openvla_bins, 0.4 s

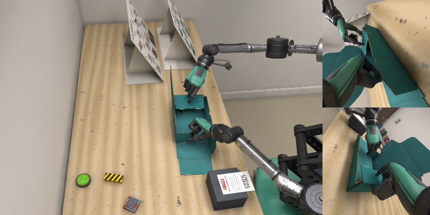R 136 -48 1317, -29 74 61, -35 51 -78, 18, tips 14 30 122, 16 81 125, 7 45 64, -10 43 57, -22 42 52. L 119 120 1208, -69 51 52, 9 77 -63, 0, tips 15 -37 124, 17 -49 125, 6 -45 62, -10 -43 56, -22 -41 51. Base. Camera 1001, 2 -68 -73

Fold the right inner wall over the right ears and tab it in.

128 129 130 86 109 133 0 127 124 130 127 131 129 128 128 127 128 128 128 128 128 128 128 128 128 128 128 128 0 128 128 128 128 128 128 128 128 128 128 128 128 128 128 128 128 128 128
